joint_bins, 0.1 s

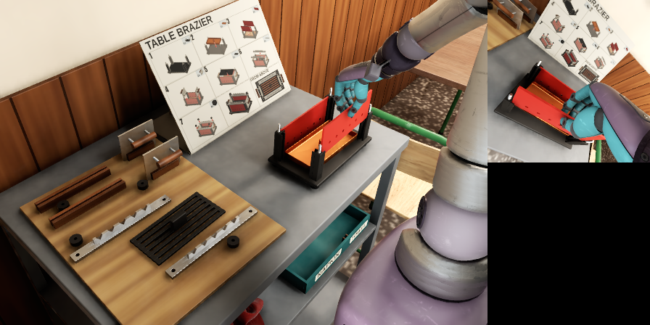R joints 60 14 14 117 47 31 -85, 409 -243 161, -1 -3 -100, 100 2 -1, 0, tips 16 39 124, 24 52 124, 5 54 125, -13 55 122, -28 67 109. Torso joints 681. Base. Camera -28 526 738, 54 -53 -65, -71 -71 0

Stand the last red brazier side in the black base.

129 130 129 129 131 125 124 0 128 128 128 128 128 128 128 128 128 128 128 128 128 128 128 128 128 128 128
